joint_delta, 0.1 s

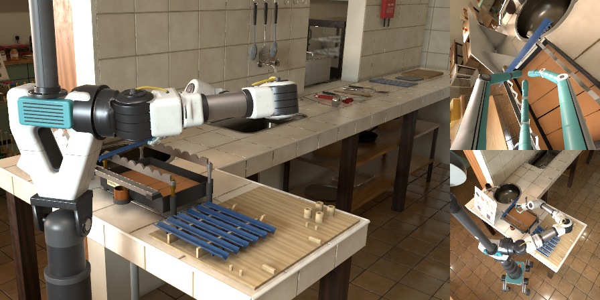R joints 98 61 -108 109 -66 34 -42, 542 -53 213, 30 68 -67, -13 -66 -74, 16, tips 0 -14 200, 13 7 200, -12 8 200. Torso joints 467. Base. Camera -1115 -669 743, 93 20 -31, 21 -98 2

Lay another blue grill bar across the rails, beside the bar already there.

R435568566451642647226499t500500500i500500500m499500500 B500500500
